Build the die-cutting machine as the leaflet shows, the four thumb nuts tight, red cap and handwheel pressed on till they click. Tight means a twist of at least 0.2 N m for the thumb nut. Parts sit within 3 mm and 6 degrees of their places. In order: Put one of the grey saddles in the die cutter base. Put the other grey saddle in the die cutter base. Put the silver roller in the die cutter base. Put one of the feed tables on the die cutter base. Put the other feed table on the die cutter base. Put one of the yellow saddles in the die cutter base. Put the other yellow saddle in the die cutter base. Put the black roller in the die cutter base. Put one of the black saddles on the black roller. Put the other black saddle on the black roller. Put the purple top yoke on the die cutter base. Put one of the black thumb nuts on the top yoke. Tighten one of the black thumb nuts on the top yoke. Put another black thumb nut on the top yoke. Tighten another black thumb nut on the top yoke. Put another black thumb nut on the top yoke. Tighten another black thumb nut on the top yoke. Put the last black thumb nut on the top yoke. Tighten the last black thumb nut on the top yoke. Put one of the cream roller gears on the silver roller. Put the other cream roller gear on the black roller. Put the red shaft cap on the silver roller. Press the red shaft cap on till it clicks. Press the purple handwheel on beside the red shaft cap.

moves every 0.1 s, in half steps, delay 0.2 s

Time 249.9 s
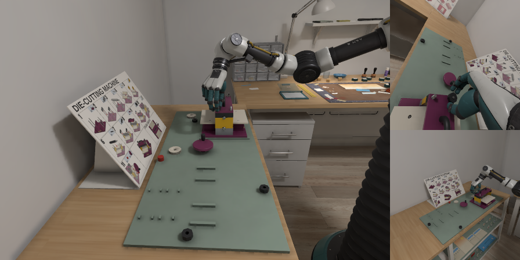C526 R517577461500600499451500413024t515527624i524566625m506566625r490540566l479539560e604546477

Ri500495500m500495500
R503496500502506501500i500495500m500495500
R503498500503538500500t501508499i499497499m500497499
R504498501501570498500t502523493i498491496m500492495r500500497l500501498
R506496499500586500500t504535486i497485493m499486492l501500497
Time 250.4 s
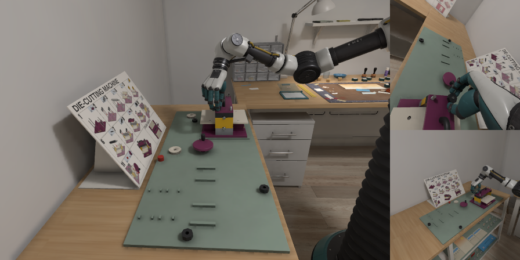C526 R517577460500600500442500419019t515526624i524561626m506560626r490540566l479539560e606548479

R504496498499594502500t505536484i497482492m499484491r500500497l501500497
R503496497500596503500i497480492m499482491r500500497l501500497
R503494497502594501500r500500497
R503494497500594500500r500500497l500500498
R503494497500596500500r500500497l500500498
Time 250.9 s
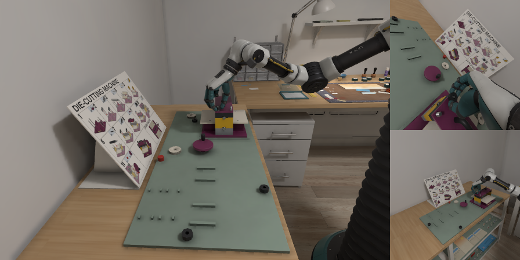C526 R517578461500600500401500488014t514531623i525560625m504560625r490540561l479539555e614560477

R501494498500594500500
R503494497501594498500t506534485r500501498l500501498
R503494497501596498500
R503494497501592498500
R503494497503560500500t507534485r499501499l500501499
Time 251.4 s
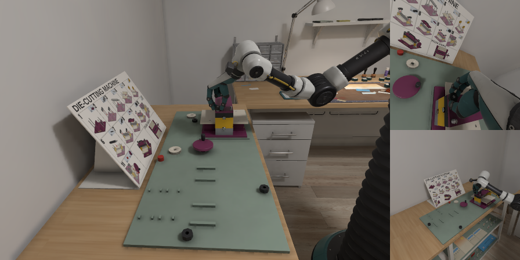C526 R517578461500600499427500568014t513530624i525559625m504560625r490541558l479540552e608563454

R505494497503526500500
hold
R504494498t509534485r500501499l500501499
hold
hold
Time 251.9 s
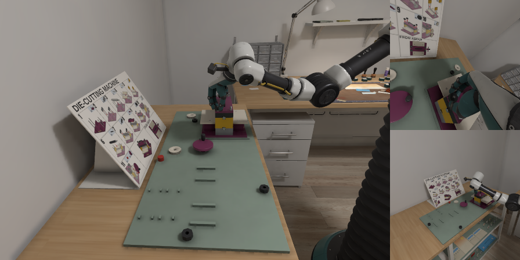C526 R517578461499600500448499585014t512530623i525559625m504560625r490542557l478541551e605560447

hold
R503494497498540499500
R503494497498578499500
R504494495500566500500
R505494497502530501500t510534485i495481492r500501499
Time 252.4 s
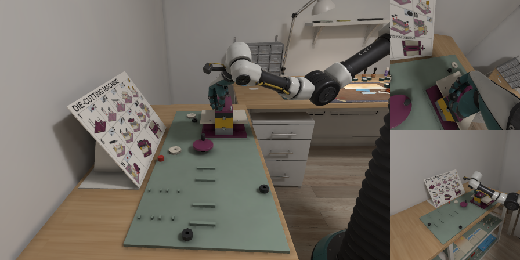C526 R517578461500600500472501596014t512531623i525559625m504561625r490542556l478542551e601554441

hold
hold
hold
Rt512534485i495480491
hold
